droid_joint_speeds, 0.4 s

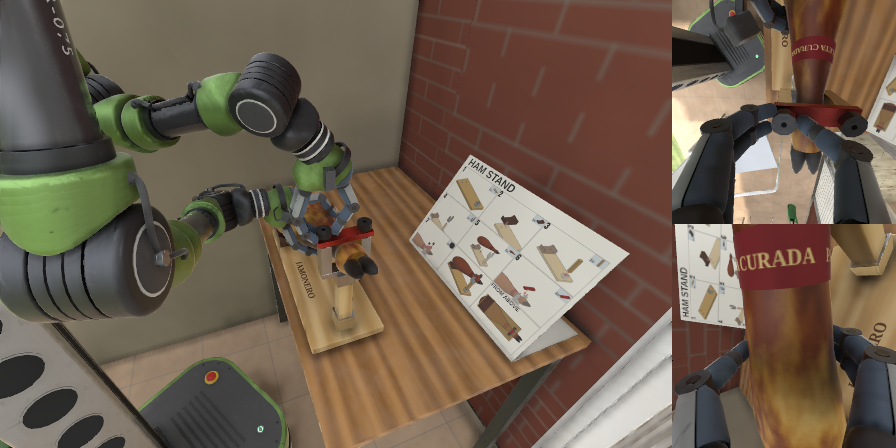R joints -43 -21 89 -96 -71 -86, 408 -204 192, 57 -52 -63, -70 9 -70, 78, tips 0 -43 145, 12 50 147, -12 55 146. L joints -71 21 85 -23 -75 -143, 301 -299 306, -1 1 -100, 83 -56 -2, 23, tips 0 22 145, 12 -16 146, -12 -20 147. Torso joints 825. Base. Camera -18 -585 646, 62 50 -61, 63 -78 0

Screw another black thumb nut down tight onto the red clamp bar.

[0.00, 0.00, 0.00, 0.00, 0.00, 0.00, 0.49, 0.000, 0.000, 0.000, 0.000, 0.000, 0.000, 0.000, 0.000, 0.000, -0.05, 0.42, -0.67, -0.40, -1.12, 1.86, 0.81, 0.000, -0.005, 0.003, 0.000, 0.003, 0.003, 0.000, 0.010, 0.000, 0.000, 0.000, 0.000, 0.000]
